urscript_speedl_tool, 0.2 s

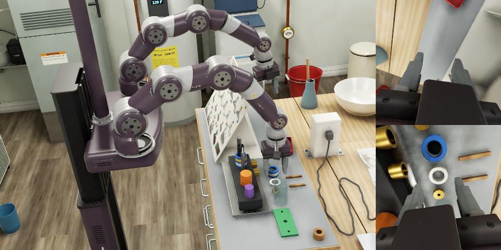R 219 1053 1301, 0 100 0, 100 0 7, 55. L 248 929 1658, 12 99 1, -96 12 -24, 51. Base. Camera 1131, -5 54 84, 100 9 0

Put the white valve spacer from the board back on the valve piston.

speedl(in_tool([0.000, 0.000, 0.000, 0.00, 0.00, 0.00]), a=5) # right
rq_move(106) # right
speedl(in_tool([0.000, 0.002, -0.001, 0.00, 0.00, 0.00]), a=5) # left
rq_move(117) # left
set_base([0.000, 0.000, 0.00])
